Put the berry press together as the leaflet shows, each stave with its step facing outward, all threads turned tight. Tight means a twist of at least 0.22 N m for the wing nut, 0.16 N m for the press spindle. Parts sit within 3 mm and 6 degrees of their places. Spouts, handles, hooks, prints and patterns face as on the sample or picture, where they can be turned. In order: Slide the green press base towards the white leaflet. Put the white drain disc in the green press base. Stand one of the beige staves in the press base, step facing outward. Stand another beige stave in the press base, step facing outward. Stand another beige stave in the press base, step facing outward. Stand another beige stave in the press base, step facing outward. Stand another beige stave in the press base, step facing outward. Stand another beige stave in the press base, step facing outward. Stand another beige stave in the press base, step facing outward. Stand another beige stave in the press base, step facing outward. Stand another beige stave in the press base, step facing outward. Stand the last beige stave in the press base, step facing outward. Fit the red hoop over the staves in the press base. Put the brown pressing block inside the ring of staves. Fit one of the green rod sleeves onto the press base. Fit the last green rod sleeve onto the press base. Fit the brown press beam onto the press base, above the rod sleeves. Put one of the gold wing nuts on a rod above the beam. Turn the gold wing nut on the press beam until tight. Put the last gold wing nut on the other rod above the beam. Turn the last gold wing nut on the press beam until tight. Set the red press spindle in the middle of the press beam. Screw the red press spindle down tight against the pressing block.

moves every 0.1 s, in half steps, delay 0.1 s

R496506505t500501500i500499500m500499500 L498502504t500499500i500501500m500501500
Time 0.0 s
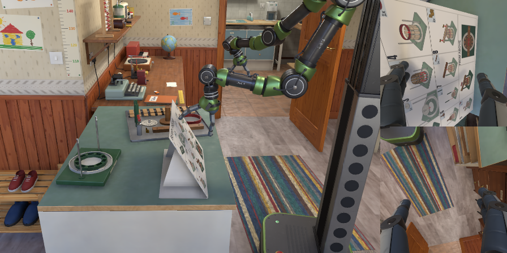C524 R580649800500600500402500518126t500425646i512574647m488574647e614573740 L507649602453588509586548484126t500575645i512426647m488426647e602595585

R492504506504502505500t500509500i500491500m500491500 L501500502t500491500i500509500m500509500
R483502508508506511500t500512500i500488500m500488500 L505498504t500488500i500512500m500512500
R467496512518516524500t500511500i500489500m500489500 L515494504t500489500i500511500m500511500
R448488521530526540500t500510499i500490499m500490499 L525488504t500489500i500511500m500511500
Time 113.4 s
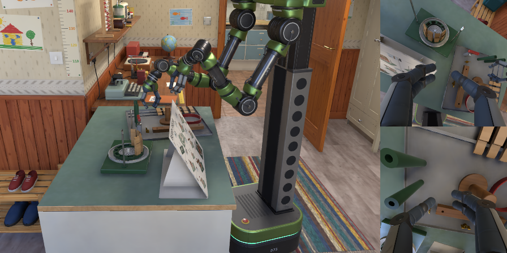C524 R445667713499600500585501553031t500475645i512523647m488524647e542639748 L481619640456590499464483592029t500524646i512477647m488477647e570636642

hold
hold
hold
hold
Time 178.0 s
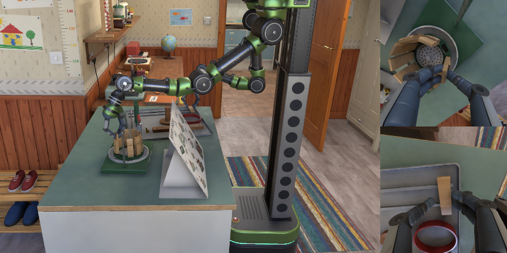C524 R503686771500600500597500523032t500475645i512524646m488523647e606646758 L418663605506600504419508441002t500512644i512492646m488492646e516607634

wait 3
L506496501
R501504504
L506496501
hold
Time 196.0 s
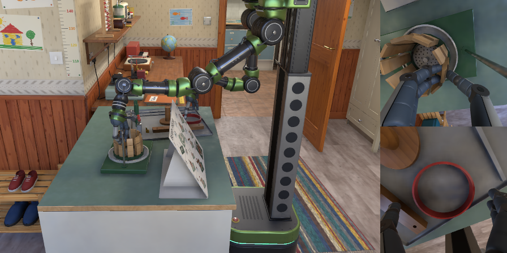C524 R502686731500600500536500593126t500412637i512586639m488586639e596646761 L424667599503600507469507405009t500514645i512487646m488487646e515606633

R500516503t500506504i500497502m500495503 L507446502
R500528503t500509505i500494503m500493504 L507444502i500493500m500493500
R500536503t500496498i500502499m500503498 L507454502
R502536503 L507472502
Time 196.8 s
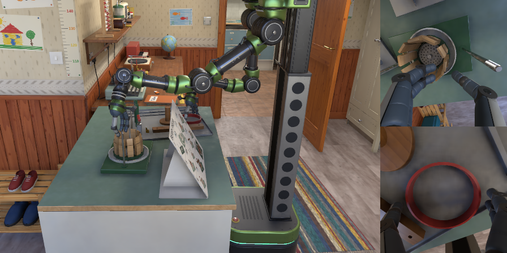C524 R502693731500600500536500593126t500413638i512585640m488585639e596646761 L424656599503600507469507405029t500524645i512477647m488477647e515606633

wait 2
Rt500503502i500496502m500498502
Rt500504503i500496503m500497503
Rt500504503i500496503m500496503
Rt500504503i500497503m500494504
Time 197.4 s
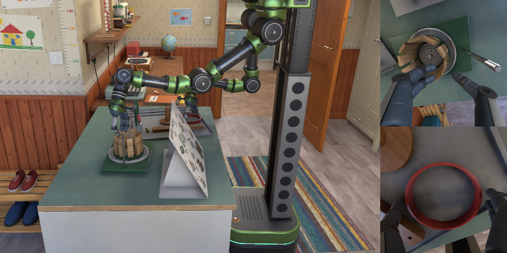C524 R502693731500600500536500593126t500416640i512583641m488584641e596646761 L424656599503600507469507405029t500524645i512477647m488477647e515606633

Rt500505503i500495503m500494504
R504502502t500506503i500494503m500494503
Rt500506503i500493503m500493503
Ri500494502m500493502
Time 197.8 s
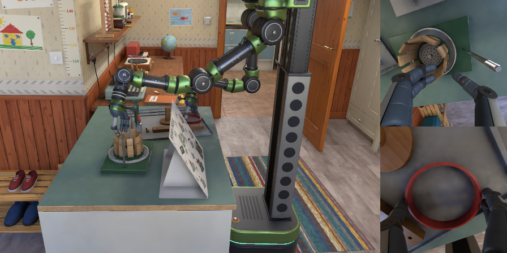C524 R502693731500600500536500593126t500420643i512578644m488578645e596646761 L424656599503600507469507405029t500524645i512477647m488477647e515606633

Rt500499500i500501500
Rt500510504i500493503m500494503
Rt500524507i500484505m500486505
Rt500535508i500475506m500477506
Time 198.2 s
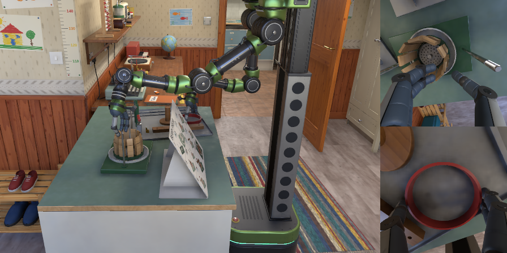C524 R502693731500600500536500593126t500423644i512575646m488574646e596646761 L424656599503600507469507405029t500524645i512477647m488477647e515606633

Rt500532507m500476506
Rt500535507i500470506m500470506
hold
Rm500471506
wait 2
R501494502 L506492501
R502486503503498500500 L506482501501498502500
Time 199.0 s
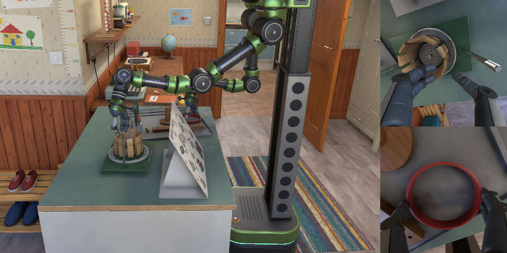C524 R502693731500600499536501593126t500425645i512573646m488573646e596646761 L424656599503600507469507405029t500524645i512477647m488477647e515606633

R502470506508490504500 L507468500506498505500
R502456513514480509500 L509454498510498507500
R496452528524462515500 L512446493513498508500
R489456546531446522500 L513442490515498506500
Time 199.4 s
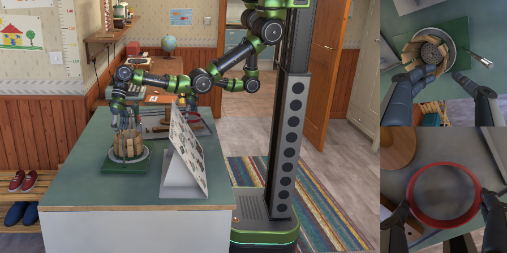C524 R502689732498600503532498595126t500426645i512573646m488573646e596646761 L424652599501600510470509405029t500524645i512477647m488477647e515606632

R475464564536434525500 L516442485516496508500
R465472576540428527500 L518442484516496508500
R452476583540426527500 L521442482514496509500
R445480584540424527500 L523444478516498508500
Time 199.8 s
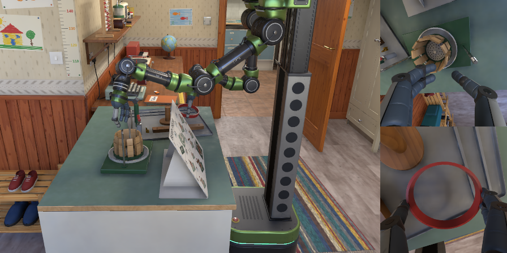C524 R497682743478595520496478598126t500426645i512573646m488573646e594646761 L426642596496598519471517406029t500524645i512477647m488477647e517606627

R438482581539424526500 L526448475516498508500
R435482576540424523500 L527450470516498508500
R434480572538426521500 L530454467514498509500
R432478566536426518500 L534456465514496509500
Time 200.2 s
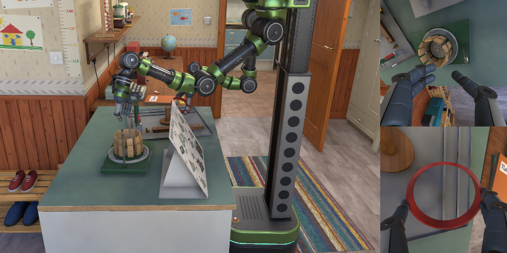C524 R486678756455585526462455581126t500426645i512573646m488573646e589646761 L430633592491596527471524407029t500524645i512477647m488477647e518606622

R434478559535426516500 L535460464516496508500
R435476556534424512500 L537462462516496508500
R437476552533424510500 L537464460516498508500
R435476554532424509500 L537468460516498508500
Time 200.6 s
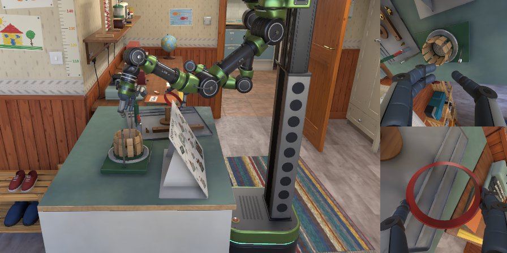C524 R474674766438576518438438548126t500426645i512573646m488573646e582646761 L435627586486592536472531409029t500524645i512477647m488477647e521606616

R436478555532426506500 L539470458516498508500
R436480558534426505500 L540474457516498508500
R436480558533426500500 L542476456514498509500
R439480558533424498500 L541478454514496509500
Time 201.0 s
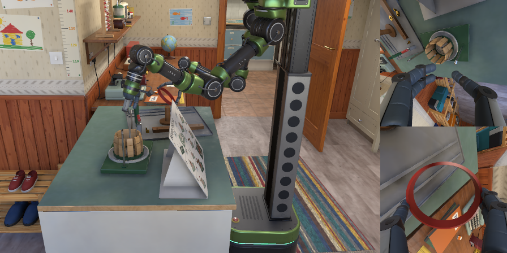C524 R464671773431572506429431513126t500426645i512573646m488573646e575645763 L440622580482589543472537411029t500524645i512477647m488477647e524606611

R443478558534424492500 L541480454514496509500
R449476556533422488500t500534507i500470506m500472506 L541482454516496508500
R454474552534422482500 L542484453516498508500
R458472551534422479500 L542486453516498508500
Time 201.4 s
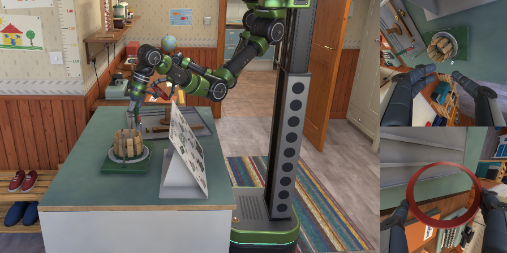C524 R453667783436576488432436464126t500425645i512573646m488573646e558640768 L446619571476583550471543415029t500524645i512477647m488477647e529606603

R464470549534422475500 L542488453516498508500
R470468550536422471500 L542490453514498509500
R480464550535422466500 L544492452514496509500
R487462550535424466500 L544494452514496509500
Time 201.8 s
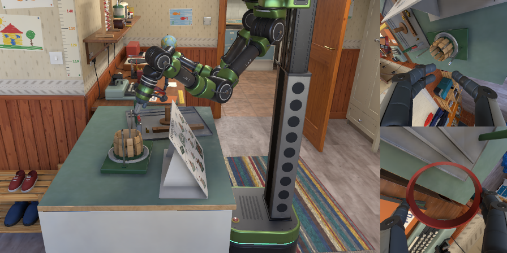C524 R448663789452585479446453430126t500425645i512573646m488573646e547634771 L452617564472578556470549418029t500524645i512477647m488477647e532606599

R495462546536424465500 L545496454516496508500
R498462541536424465500 L544498455516498508500
R502468533539426466500 L544504455516498508500
R505472526539432468500 L540506457514498509500
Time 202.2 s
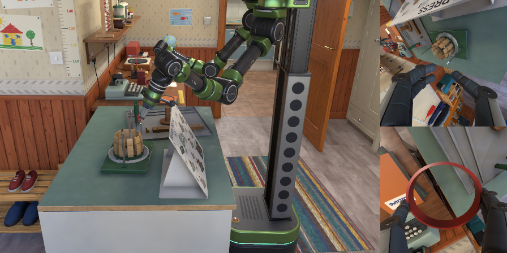C524 R446657797479596483476478405126t500425645i512573646m488573646e537627774 L458616556467571562469554422029t500524645i512477647m488477647e537605593

R506482518532446476500 L532508466510498507500
R505490514524462482500 L523506478509498506500
R505496506514478489500 L514504489
hold
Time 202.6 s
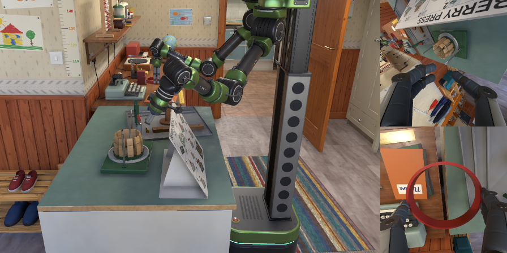C524 R447653801499600499509499400126t500425645i512573646m488573646e533624771 L463617549464565567468559426029t500524645i512477647m488477647e542604588

R502500503
L505500504
Ri500469507
hold
